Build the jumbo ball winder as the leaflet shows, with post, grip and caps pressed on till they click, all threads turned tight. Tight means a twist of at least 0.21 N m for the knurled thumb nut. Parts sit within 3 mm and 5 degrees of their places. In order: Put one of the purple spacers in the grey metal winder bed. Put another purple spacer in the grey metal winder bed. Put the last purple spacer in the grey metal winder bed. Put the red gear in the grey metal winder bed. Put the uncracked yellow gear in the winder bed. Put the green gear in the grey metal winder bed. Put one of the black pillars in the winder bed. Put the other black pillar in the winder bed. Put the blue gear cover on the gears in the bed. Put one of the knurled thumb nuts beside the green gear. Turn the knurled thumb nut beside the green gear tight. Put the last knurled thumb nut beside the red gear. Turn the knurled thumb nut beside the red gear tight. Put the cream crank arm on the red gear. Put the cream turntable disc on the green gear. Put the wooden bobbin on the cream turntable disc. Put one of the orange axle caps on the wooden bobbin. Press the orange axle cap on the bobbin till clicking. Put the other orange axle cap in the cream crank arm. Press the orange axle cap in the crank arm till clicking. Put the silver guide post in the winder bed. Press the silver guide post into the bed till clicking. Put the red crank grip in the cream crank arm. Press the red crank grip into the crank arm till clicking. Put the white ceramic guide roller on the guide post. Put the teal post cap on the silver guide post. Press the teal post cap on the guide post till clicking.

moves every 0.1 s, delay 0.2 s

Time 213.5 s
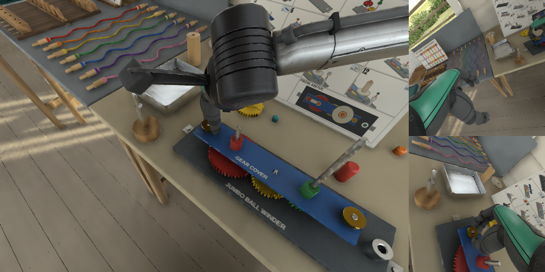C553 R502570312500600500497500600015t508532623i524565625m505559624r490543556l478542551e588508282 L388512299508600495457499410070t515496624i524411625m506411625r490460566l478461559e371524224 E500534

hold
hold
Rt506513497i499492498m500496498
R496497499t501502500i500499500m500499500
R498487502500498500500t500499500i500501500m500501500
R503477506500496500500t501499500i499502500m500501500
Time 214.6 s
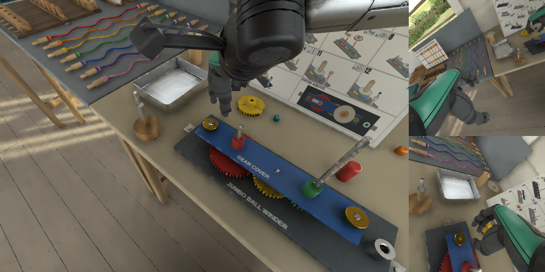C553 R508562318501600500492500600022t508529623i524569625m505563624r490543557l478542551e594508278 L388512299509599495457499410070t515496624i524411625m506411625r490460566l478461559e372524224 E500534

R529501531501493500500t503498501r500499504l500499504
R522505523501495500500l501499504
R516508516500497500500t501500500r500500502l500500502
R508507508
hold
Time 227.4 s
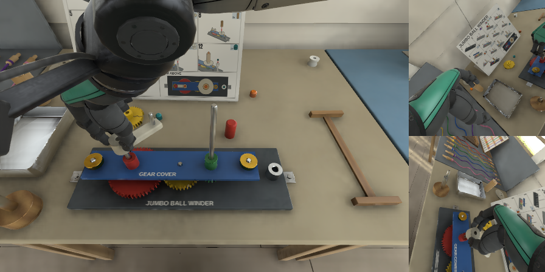C553 R467556291501600501413500550019t516528624i524563625m506562625r490543556l478542551e573505287 L388512299508600495457499410070t515496624i524411625m506411625r490460566l478460559e371524224 E500534

R500514499
R500512500
R500508500
hold
hold
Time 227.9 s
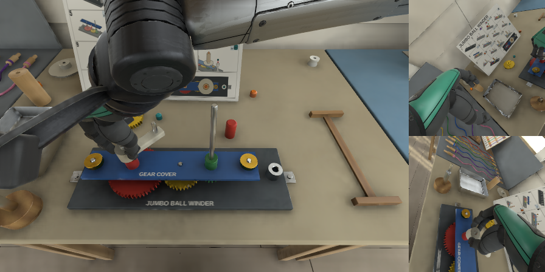C553 R467562291502600502413501550019t516528624i524563625m506562625r490543556l478542551e572507288 L388512299508599495457499410070t515496624i524411625m506411625r490460566l478460559e371524224 E500534

hold
R501499500499500501500
R501499499497500502500
hold
R500499500t501512497i498493498m500495498
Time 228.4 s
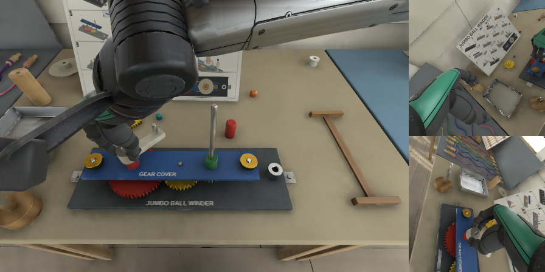C553 R467563291501600501413500550019t516528624i524563625m506562625r490543556l478542551e573507288 L388512299509600495457499410070t515496624i524411625m506411625r490460566l478460559e372524224 E500534

Rt500504499i499497499m500498499e499496499
Rt500499500i500501500m500501500
Rt500499500m500501500
Rt500498500i500502500m500502500
Rt500498500i500502500m500502500
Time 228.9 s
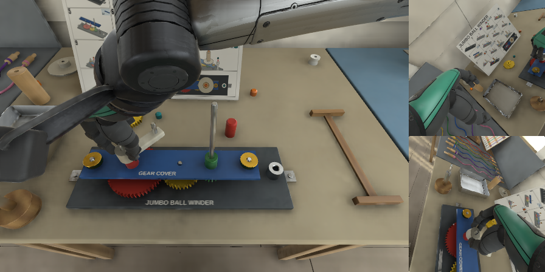C553 R467562291500600500413501550022t515527625i524564625m506564625r490543556l478542551e573507287 L388512299509600495457499410070t515496624i524411625m506411625r490460566l478460559e372524224 E500534

Rt500495500i500507500m500506500r500499501l500499501
Rt500493500i500509500m500509500r500500503
Rm500508500r500498506l501498505
Rt500497500r500499504l501499503
Rr500497504l501499506
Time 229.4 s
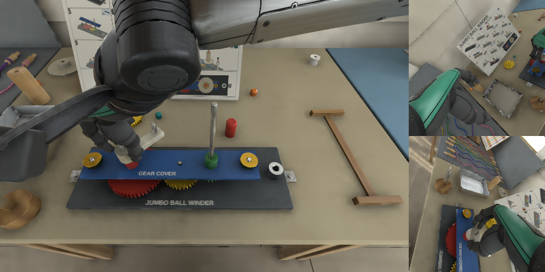C553 R467562291500600500413500550036t515521625i524572626m506572625r490543558l478541552e573507287 L388512299508600495457499410070t515496624i524411625m506411625r490460566l478460559e372524224 E500534

Rr500498503
R500499500r500499503l500499504
R500496500r500500502l500500502
R500493500500502500500l500500501
R500494499500514500500r500501501
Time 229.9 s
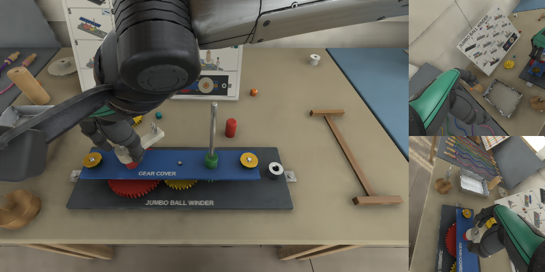C553 R467562291500600500413501550041t515519625i524574625m506575625r490540564l479539559e573507287 L388512299508600495457499410070t515496624i524411625m506411625r490460566l478460559e372524224 E500534

R500498499500524500500
R500503499500520500500
R500506500500509499500r500500501
R501505500
hold
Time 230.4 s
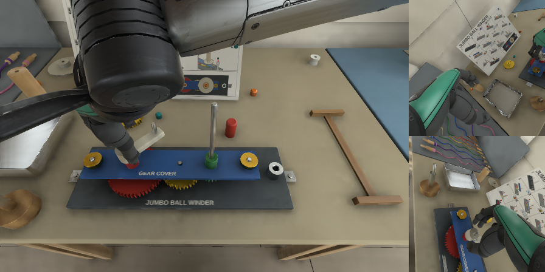C553 R467561291500600499428500569041t515519625i524574625m506575625r490540566l479539559e570503287 L388512299509600495457499410070t515496624i524411625m506411625r490460566l478460559e372524224 E500534

R500500499
Rt500503500i499497500m500497500
Rt500506500i499494500m500495500
hold
Rt500505500i500495500m500495500
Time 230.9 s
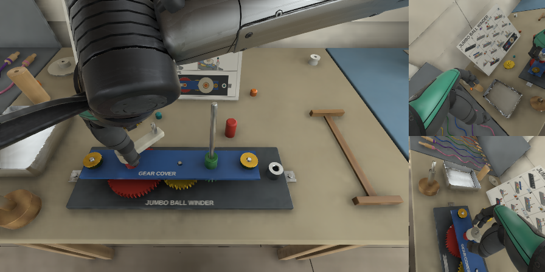C553 R467562291501600499428501569038t515520625i524573625m506573625r490540566l479539559e569503287 L388512299508600495457499410070t515496624i524411625m506411625r490460566l478460559e372524224 E500534

Rt500504500i500495500m500495500
Rt500504500i500495500m500495500
Rt500505500i500494500m500495500
Rt500502500i500494500m500495500
Rt500503499i500498499m500499499
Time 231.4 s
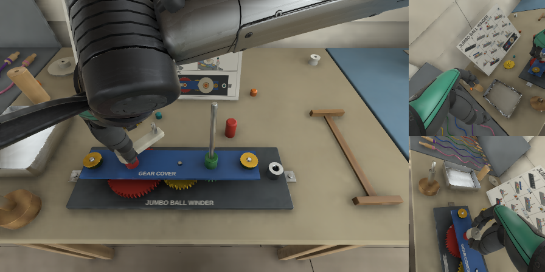C553 R467562291501600499428501569023t515527625i523565626m506565625r490540566l479539559e569503287 L388512299508600495457499410070t515496624i524411625m506411625r490460566l478460559e372524224 E500534

Rt500510497i499497498m500497498r500500498l500500499
Rt501516495i499494497m500495497r500500497l501500497
Rt501517495i499493498m500493497
R500499500500497500500t501515496i499492498r500500497
R500500500500484500500r500500497l500500498e510506500
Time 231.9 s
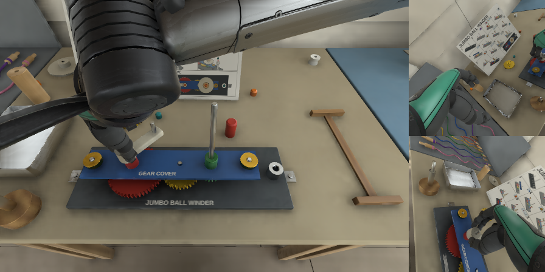C553 R467562291501600499428501569020t515529624i523563625m506565625r490540565l479539558e569503287 L388512299508600495457499410070t515496624i524411625m506411625r490460566l478460559e371524224 E500534

R500500501500469501500l500500498
R501500501500460501500t502515496r500500497l500500498
R501499501500458501500r500500497l501501498
R500499501500458500500
R499500500500458500500r499501498l500501498
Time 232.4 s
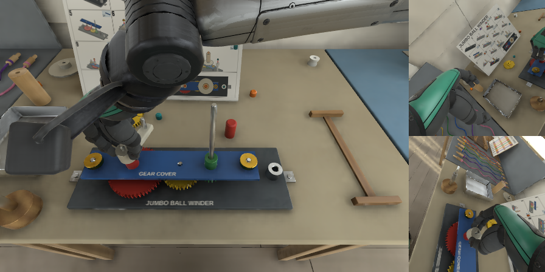C553 R467563291501600499406501533019t515529624i524563625m507564625r491540560l479539554e574509288 L388512299508600495457499410070t515496624i524411625m506411625r490460566l478460559e371524224 E500534

R499500500499457500500e488528508
R500500500499457501500
R499499500499457501500r500501498l500501499
R499500500500457500500e469516507
R499499500500457500500
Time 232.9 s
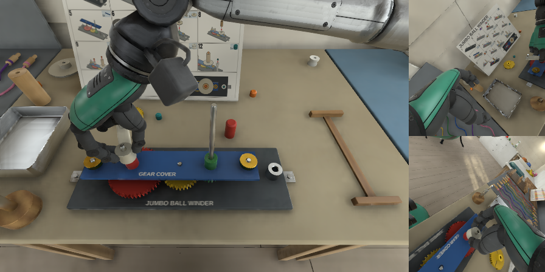C553 R467563291501600499408501461019t516529624i524562625m507564625r490541558l478541552e571523291 L388512299508600495457499410070t515496624i524411625m506411625r490460566l478460559e371524224 E500534

R499499500500458500500r500502499l500500499
R499499500499458500500e460503501
R499500499500457500500
R498499499500457500500e458488497
R498499499500460499500e462477494
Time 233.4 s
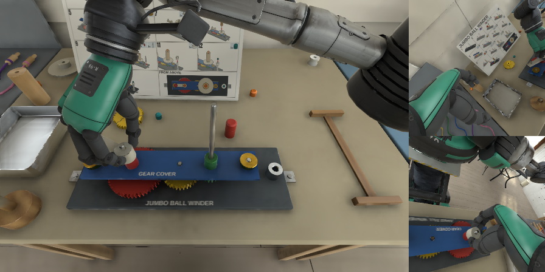C553 R467562291500600499457499410019t516529624i524563625m507564625r490543556l478542551e554529293 L388512299508600495457499410070t515496624i524411625m506411625r490460566l478460559e371524224 E500534

R498499499500474499500
hold
hold
R499499499
hold
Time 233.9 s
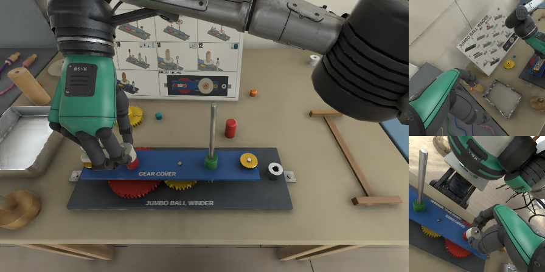C553 R467562291501600499501499400019t517529624i524563625m507564624r490543556l478541551e541523292 L388512299508600495457499410070t515496624i524411625m506411625r490460566l478460559e371524224 E500534

Rt499508498i499496499m500497499e499494499 L499500503500499500500
Rt499500500i500499500m500499500 L500501511500498499500
Rt500499500i500501500m500501500 L500507522500495499500t500494500i500505500m500506500
R499500499500499500500t500499500i500502500m500502500 L499518533499491498500t500489500i500511500m500511500
Rt500499500i500503500m500503500e499496500 L499527540499487497500t500488500i500511500m500512500
Rt500498500i500503500m500503500 L499533544499485496500t500497500i500501500m500501500
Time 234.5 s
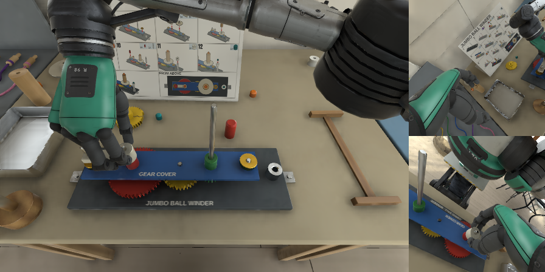C553 R467562291501600499501499400022t517527625i524564626m507564625r490543556l478541551e540522292 L388513304510599495460499408068t515495624i524412625m506412625r490460566l478460559e372524227 E500534

Rt499492500i500509500m500508500r500498504l500499503 L499534545499484496500t500493500i500502500m500503500r500500498l501500499
L499534546500484496500t500498500i500503500m500503500r501500500l501500500
R501498500t498496500r500498507l501498506 L500534546501484497500t500498500i500503500m500502500r501500500
R500495500l501499504 L500535546501484497500t500493499i500506499m500505499r500500499l500500499
R500491500r500500503 L500535546501484496500t500499500i500501500m500501500r499500500l500500501
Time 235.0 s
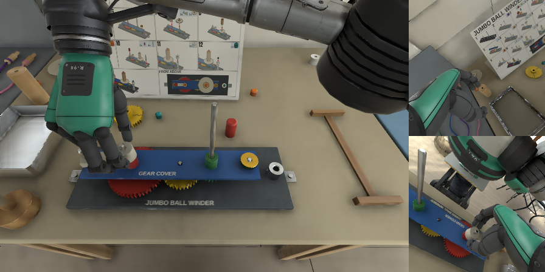C553 R467562291501600499502499400037t516520625i524572626m507572625r490541559l478541553e540520291 L387528325517598495484498401046t515482624i524422626m506422625r490460565l479460559e373525233 E500534

R500488499r500500502l500500502 L500535546501484496500t500494499i500503500m500503500r499500499l500500499e506502521
R500483500500502500500r500500502e501489498 L499535546501484497500t500503500i500499500m500499501r500500501l500500501
R500478500500504500500l500500502e501482497 L499533546501484497500
R503472500500509500500r500500502e508478497 L500535545502484496500
R507467500500514499500 L500535545502484496500
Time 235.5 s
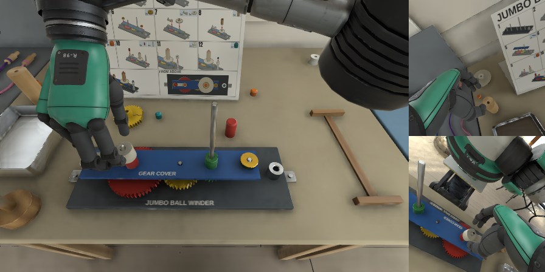C553 R467557291501600499501499400039t515520625i524574626m507574625r490541564l478539558e540518291 L387545348524597501511498401038t515478624i524426625m506425625r490460565l479461559e376526244 E500534

R514465501500518499500 L500535545502484497500
R522469501500519499500 L500534546502484497500
R530475501500520500500 L500533543503485497500
R535481502500520500500 L501530537503486498500
R537486502499519499500 L500526528502489499500
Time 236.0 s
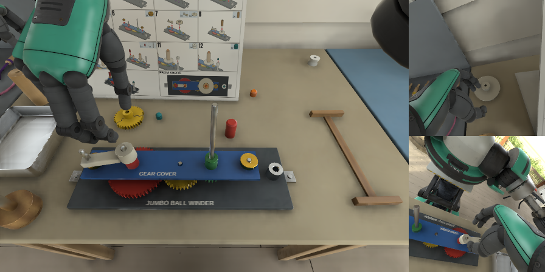C553 R472542291502600500477500403039t515520625i524574626m507574625r490541566l478539559e550509290 L386563371529595509537498407042t515482624i524425625m506424625r490460566l478461559e384530260 E500534

R538489501499519499500e549497491 L500521519501493499500
R539490501499519499500e550497487 L499514510
R539491501499519499500e548497484 L500507504501498500500
R539491502499519499500e545498482
R539491502499519499500e543499479
